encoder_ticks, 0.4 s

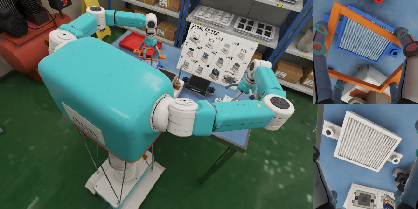R joints 67 66 -69 77 90 -81 -48, 529 -413 116, 1 1 -100, 28 96 1, 126, tips 0 -86 114, 86 0 114, 0 86 114, -87 0 114. L joints 75 42 -71 79 -96 86 55, 533 195 110, 0 0 -100, 100 7 0, 110, tips 0 62 125, 73 0 123, 0 -61 124, -72 0 122. Torso joints 455. Base. Camera -266 -366 836, 53 31 -79, 57 -82 6
2816,2798,1265,2930,3072,1121,1497,126,0,-86,114,86,0,114,0,86,114,-87,0,114,2903,2531,1242,2951,960,3021,2674,110,0,62,125,73,0,123,0,-61,124,-72,0,122,455,0,0,2048

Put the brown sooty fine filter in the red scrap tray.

2816,2798,1265,2929,3072,1121,1497,126,0,-86,114,87,0,114,0,87,114,-86,0,115,2844,2488,1211,2897,912,2951,2682,95,0,48,127,42,0,128,0,-33,124,-38,0,127,455,0,0,2048
